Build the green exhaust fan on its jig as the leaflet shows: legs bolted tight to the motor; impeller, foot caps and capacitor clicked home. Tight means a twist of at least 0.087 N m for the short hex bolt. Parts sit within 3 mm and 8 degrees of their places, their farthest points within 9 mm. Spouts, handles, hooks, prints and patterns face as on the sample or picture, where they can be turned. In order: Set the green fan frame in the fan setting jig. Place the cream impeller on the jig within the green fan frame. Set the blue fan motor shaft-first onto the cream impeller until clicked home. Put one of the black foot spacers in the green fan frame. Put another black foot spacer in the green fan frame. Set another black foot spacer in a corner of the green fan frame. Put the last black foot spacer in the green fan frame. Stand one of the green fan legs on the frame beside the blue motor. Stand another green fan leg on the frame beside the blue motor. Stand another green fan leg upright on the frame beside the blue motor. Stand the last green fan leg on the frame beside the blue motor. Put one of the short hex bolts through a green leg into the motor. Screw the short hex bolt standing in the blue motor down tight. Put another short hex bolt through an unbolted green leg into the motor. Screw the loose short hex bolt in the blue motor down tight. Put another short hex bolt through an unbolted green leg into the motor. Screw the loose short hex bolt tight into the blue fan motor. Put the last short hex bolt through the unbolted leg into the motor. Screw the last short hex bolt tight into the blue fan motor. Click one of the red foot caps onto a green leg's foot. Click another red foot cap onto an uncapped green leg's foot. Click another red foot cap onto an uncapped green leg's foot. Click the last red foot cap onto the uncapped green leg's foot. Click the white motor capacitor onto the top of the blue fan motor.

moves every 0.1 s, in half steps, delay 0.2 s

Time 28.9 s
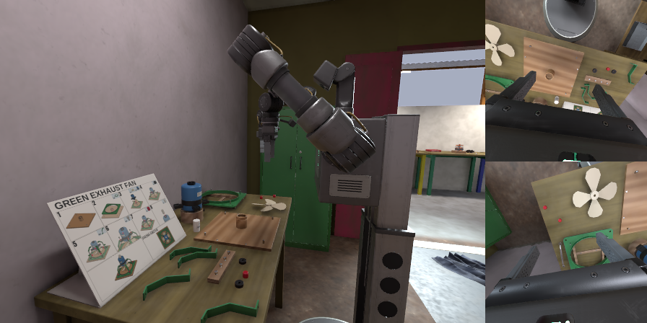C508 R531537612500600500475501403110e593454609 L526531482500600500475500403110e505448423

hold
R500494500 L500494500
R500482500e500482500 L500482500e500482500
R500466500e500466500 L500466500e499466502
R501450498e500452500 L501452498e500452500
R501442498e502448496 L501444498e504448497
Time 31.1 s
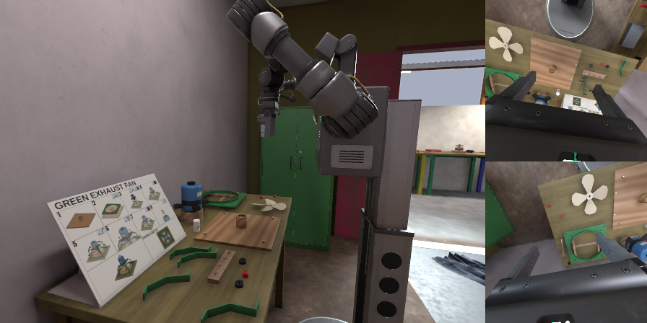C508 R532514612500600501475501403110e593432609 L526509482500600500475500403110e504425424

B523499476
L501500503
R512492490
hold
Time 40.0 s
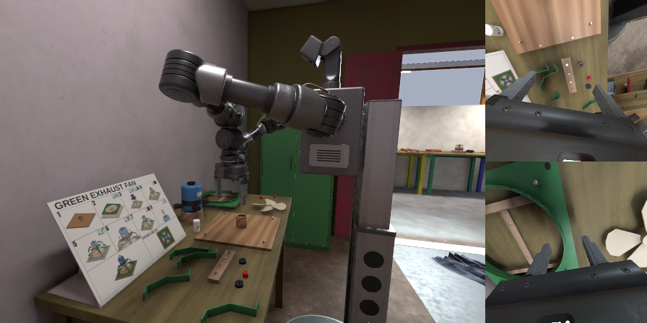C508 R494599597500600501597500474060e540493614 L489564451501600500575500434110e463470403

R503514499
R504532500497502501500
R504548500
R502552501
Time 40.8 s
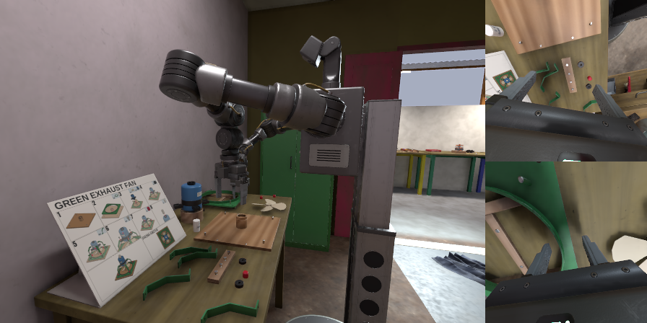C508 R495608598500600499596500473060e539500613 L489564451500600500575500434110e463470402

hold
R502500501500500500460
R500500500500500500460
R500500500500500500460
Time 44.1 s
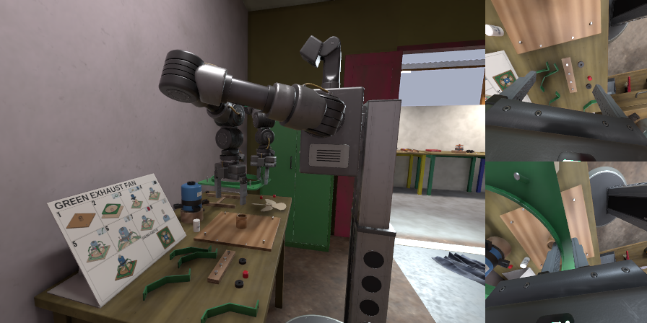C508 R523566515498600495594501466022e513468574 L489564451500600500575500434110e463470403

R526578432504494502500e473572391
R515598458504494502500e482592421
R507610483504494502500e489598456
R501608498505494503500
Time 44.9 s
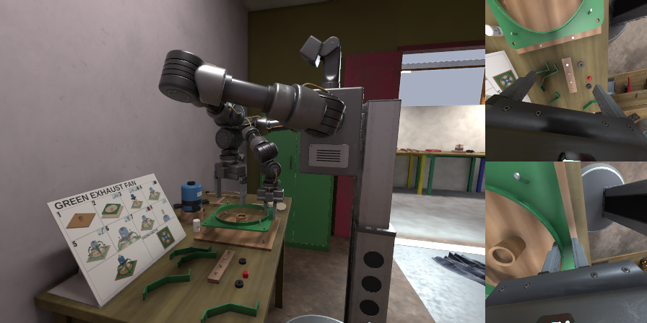C508 R530599497502600498597497474022e504500545 L489564451500600500575500434110e463470403

R498512504
R499502502503500504500
hold
hold
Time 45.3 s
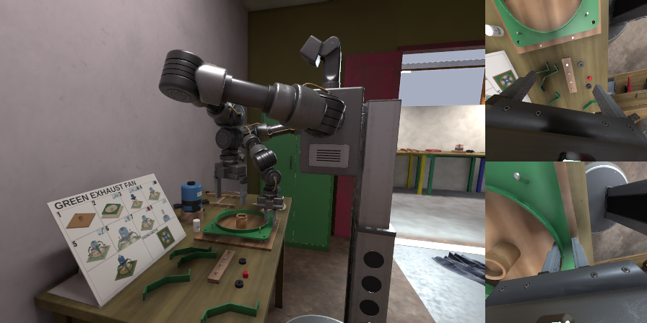C508 R530607497502600499596498474022e505510546 L489564451500600500575500434110e463470402

R498496499501500507500
R497496501503500508500
R499496502503500508500
hold
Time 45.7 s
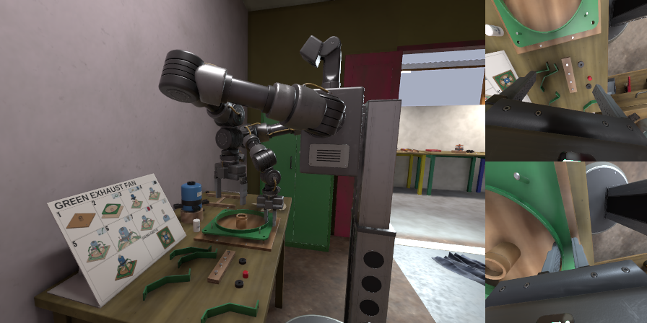C508 R530607497502600499596498474022e505510546 L489564451500600500575500434110e463470402

hold
hold
R497498501501498507500
R497500501
R497504501
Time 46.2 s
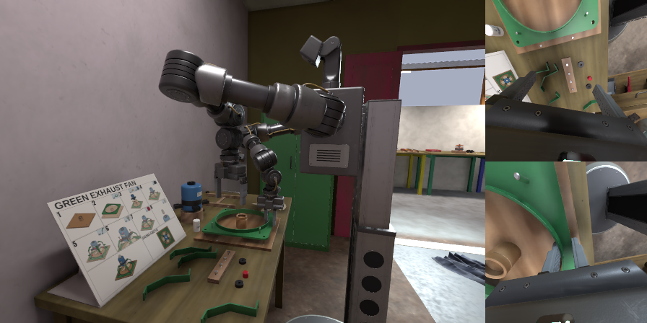C508 R530607497501600499596499474022e505510546 L489564451500600500575500434110e463470402

R497508501
R497508501
R499508502
R500508500
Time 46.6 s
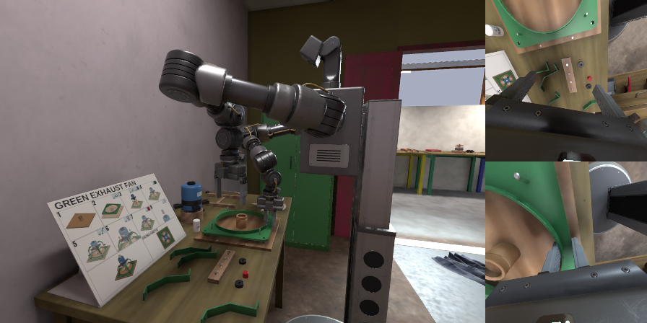C508 R530609497500600499597500475022e506511546 L489564451500600500575500434110e463470402

R500510500
R500510500
R499508502
R497508501
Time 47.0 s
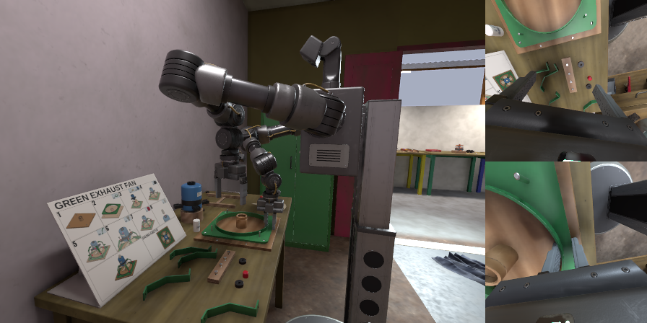C508 R530611497500600499597500474022e506514546 L489564451500600500575500434110e463470402

R498508499
R500496500
hold
hold
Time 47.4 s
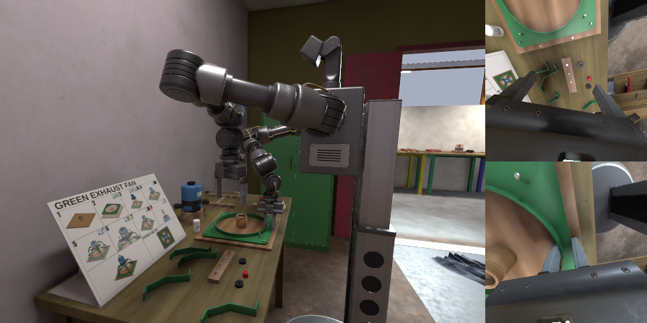C508 R530612497500600499597500474022e506515546 L489564451500600500575500434110e463470402

hold
hold
hold
R497500501500500500518
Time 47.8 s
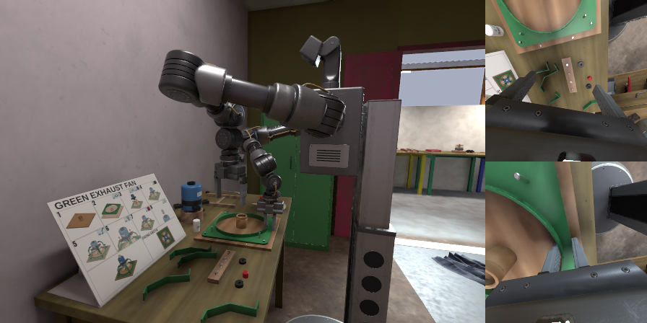C508 R530612497500600499597500474022e506515546 L489564451500600500575500434110e463470402

hold
hold
hold
hold
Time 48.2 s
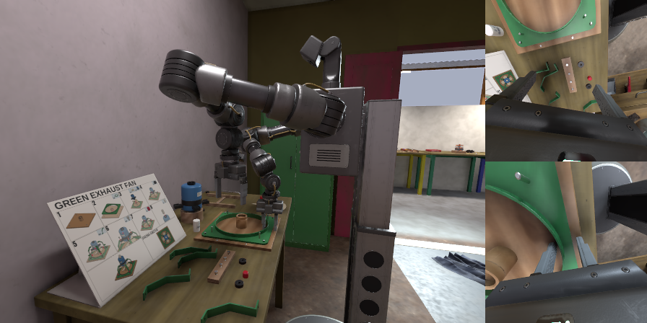C508 R529612497500600499597499474040e506515547 L489564451500600500575500434110e463470402

hold
R500486500
R502468501
R502448501
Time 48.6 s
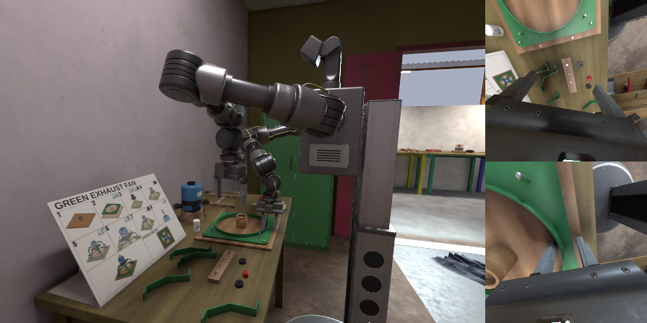C508 R529612497500600499597500474040e506515546 L489564451500600500575500434110e463470402

R502438505500502500514
R502442535500506500500
R505458568500512500500
R508476597500514500500
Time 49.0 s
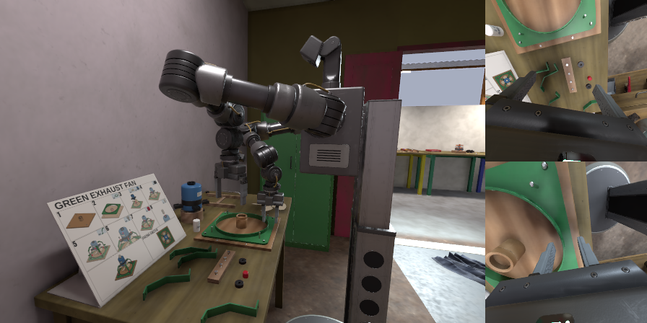C508 R530602498499600499596500474050e505508547 L489564451500600500575500434110e463470403

R509488608500516500500e521478608
R510492611501514498500
R511492609501514498500
R511492609501514498500
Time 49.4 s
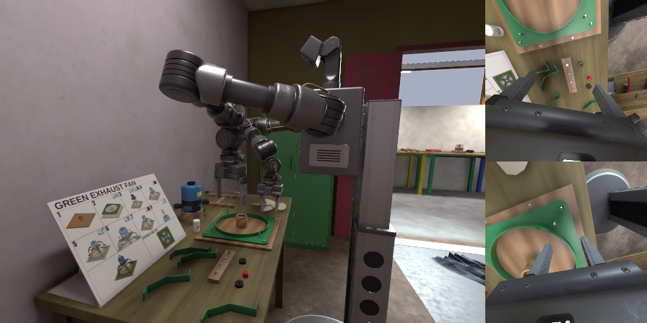C508 R531597517499600499593500464054e507502563 L489564451500600500575500434110e463470402

R511494609500516500500
R508494610500516500500
R510494611502514501500
R509492608502514501500e593476607
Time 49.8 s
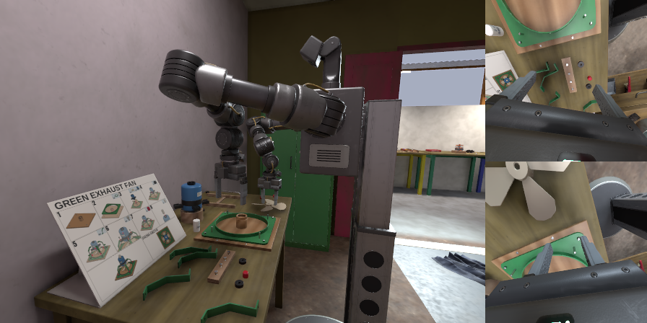C508 R533595539500600499589500455054e517499589 L489564451500600500575500434110e463470402

R509492608500514500500e605470602
R508492610500514500500e615474596
R507496603500514500500e617492583
R508512572500512500500e588520552
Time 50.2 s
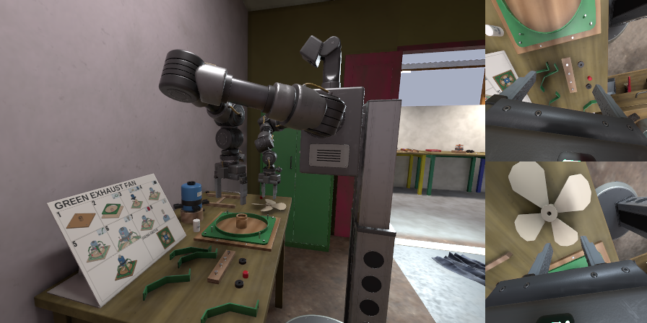C508 R535594561500600499584500446054e537494611 L489564451500600500575500434110e463470402

R503526533500508500500e542532519
R500524509503504499500e509528505
R496508500e499510502
Re496500500
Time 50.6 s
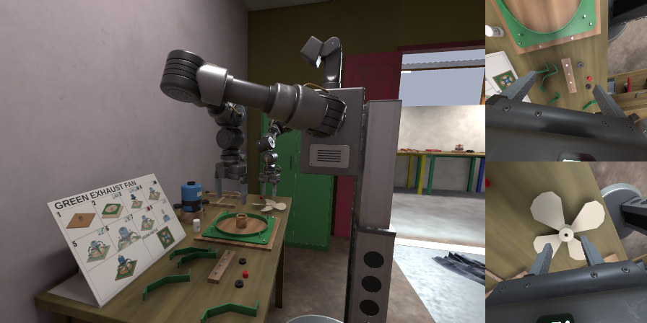C508 R536597574500600499580500440054e554496623 L489564451500600500575500434110e463470402

hold
hold
hold
R501514498
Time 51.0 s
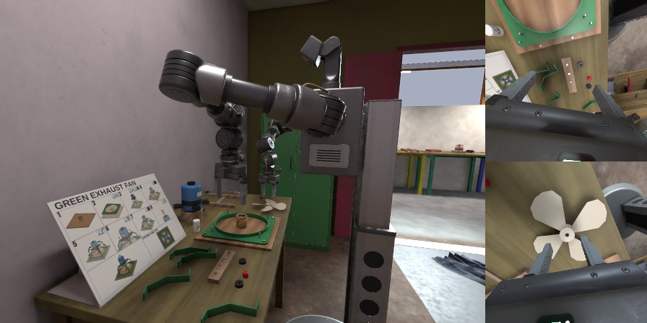C508 R536597573500600500580500440054e554498623 L489564451500600500575500434110e463470402

R504532497
R503548499498500499500
R502552501
R502540501
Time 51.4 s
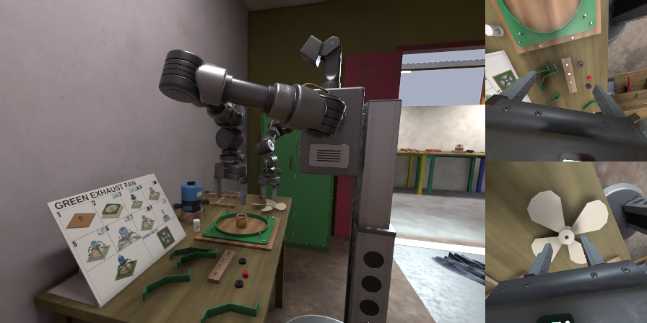C508 R536601573500600500580500440054e554500623 L489564451500600500575500434110e463470402

R500524500
hold
hold
R501500498
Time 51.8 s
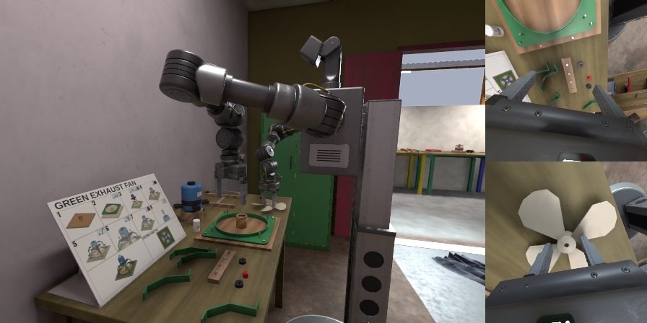C508 R536609573500600500580499440054e554506622 L489564451500600500575500434110e463470402

R501500498500500500460
R500500500500500500460
R500500500500500500460
R500500500500500500461
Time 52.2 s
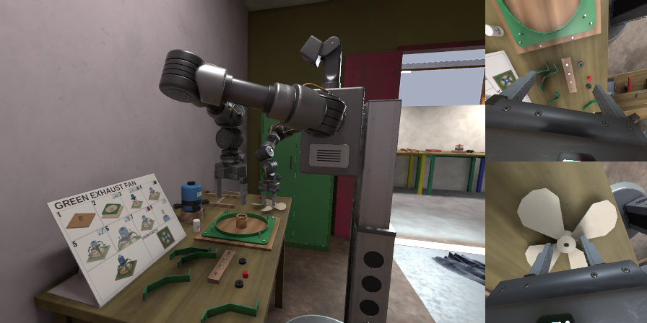C508 R536609573500600500580499440046e554506622 L489564451500600500575500434110e463470402

hold
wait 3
R502484501 L488498519501492498500
R501466498 L475498539503482499500
R494438490 L460498565504472497500
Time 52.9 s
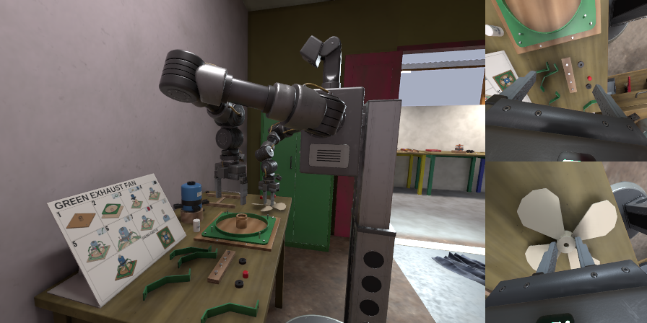C508 R536609573500600500580500440035e554506622 L489564451500600500575500434110e463470402

R485422477e466440487 L450498580504464497500
R470428449 L443498588506460497500
R456448423 L441498587505460498500
R450462411 L441498587507460499500
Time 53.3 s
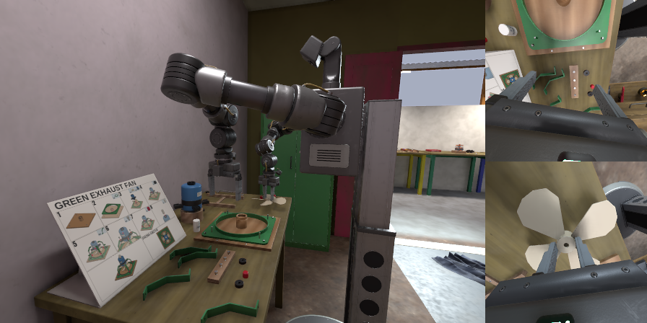C508 R535598571500600499580500440035e552499622 L482564462502600502585499448110e462470408

R449466408 L442498589507460499500
R449468408e412472414 L444498590507460499500
R450472409e420476411 L445496589507462499500
R450476406e427480410 L442496589507462499500e505506564
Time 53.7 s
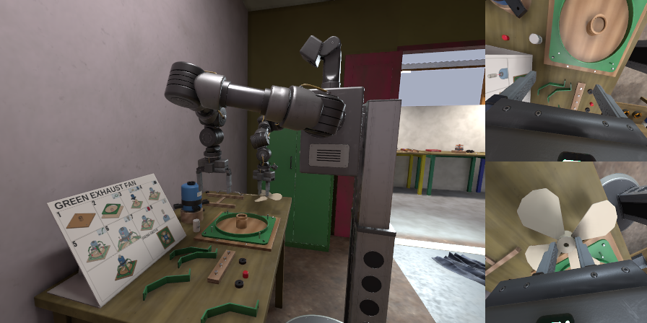C508 R527590557500600500580500440035e533493609 L472563478503600506596499470110e461473419

R448482405e436488406 L440498589508460502500
R447490407e444494408 L441496587507460504500
R448496405e450500409 L441498587507460504500
R448498405e456500407 L440496590508460502500
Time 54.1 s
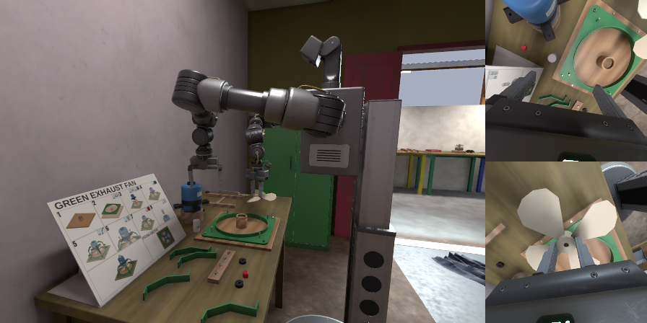C508 R516584536500600500580500440035e518488590 L459563498501599511600499501110e462474432

R448502405 L442498589506460501500
R447506407 L441496587505462503500
R452512414 L443496583506464505500
R469522443 L452498570506470505500
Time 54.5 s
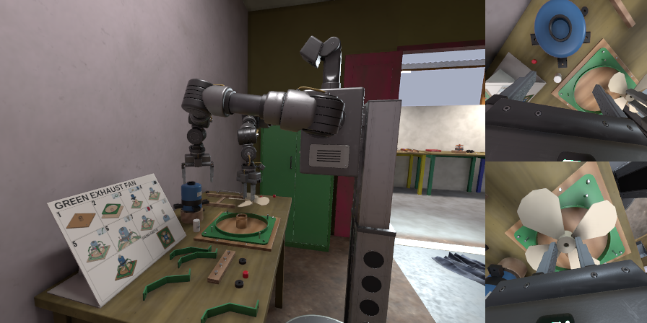C508 R505584517501600500580499440035e509488572 L447562516497599515596499528110e466478448

R488528476 L467498550504476505500
R499522497 L482498527
L494498512
hold
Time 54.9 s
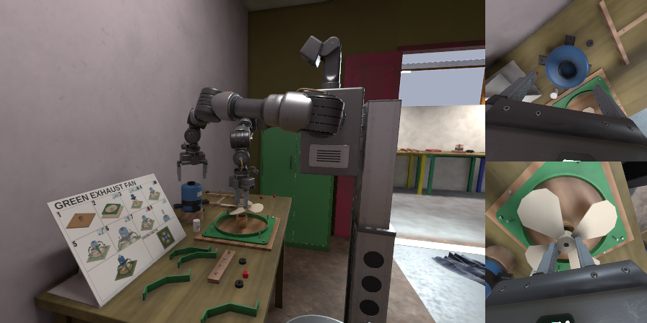C508 R498588505501600500580499440035e505493560 L438562529492598517588499548110e473481464

R501500498 L501500498500500500500
hold
R500500500
R499502502
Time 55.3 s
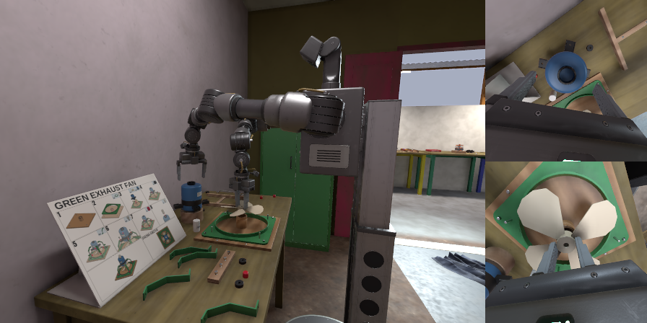C508 R498589505500600499580499440035e506494560 L437562531491598518587500549110e474482466

R500506500
R500510500
R500512500
R500512500502502501500
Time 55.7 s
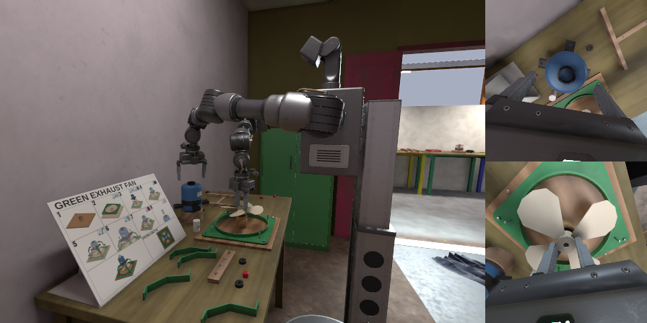C508 R498590506500600499580499440035e506494560 L437562531491598517587500550110e474482466

R500512500
R500512500
R500512500
R501512498
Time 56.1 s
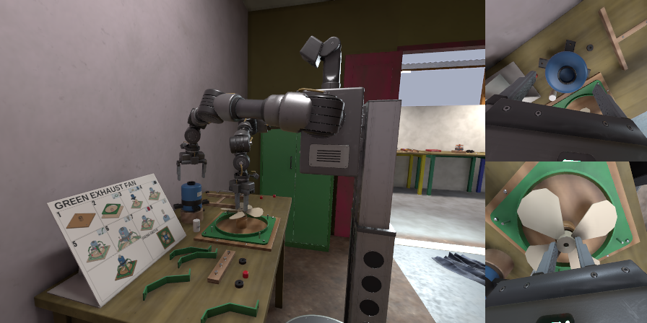C508 R498593506500600500579500439035e505496559 L437562531491598517587500550110e474482466

R501510498
R500510500
R500512500
R500512500
